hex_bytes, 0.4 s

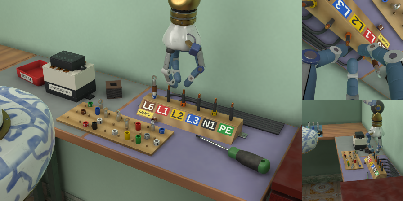R 73 426 877, -1 100 -1, -96 0 29, 18, tips 0 -17 146, 15 9 146, -15 8 146. Base. Camera 1243, 0 48 88, 100 -1 0

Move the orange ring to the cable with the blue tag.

8157A582A800800800DE2800800800800800800800800800800800800
